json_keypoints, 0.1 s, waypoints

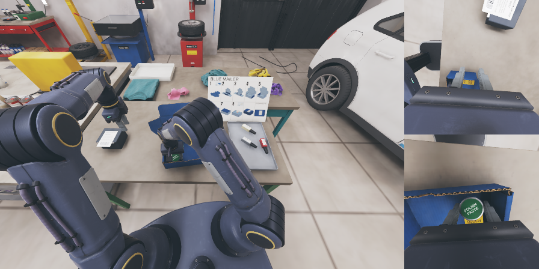R 449 43 914, 0 0 -100, 8 100 0, 55. L 542 233 1131, 0 0 -100, 100 -8 0, 32. Base. Camera 48 -16 1588, 61 -14 -78, -23 -97 0
{"right": {"points": [449.1, 43.2, 1033.8, 445.8, 5.9, 913.7, 452.1, 80.6, 913.8]}, "left": {"points": [541.6, 233.1, 1250.9, 567.4, 230.8, 1130.9, 515.9, 235.0, 1130.9]}, "base": [0.0, 0.0, 0.000]}

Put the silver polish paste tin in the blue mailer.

{"right": {"points": [448.9, 43.0, 1019.8, 445.5, 2.9, 899.7, 452.3, 83.5, 899.8]}, "left": {"points": [541.2, 233.0, 1251.2, 567.2, 231.0, 1131.3, 515.7, 235.0, 1131.2]}, "base": [0.7, 0.1, 0.000]}
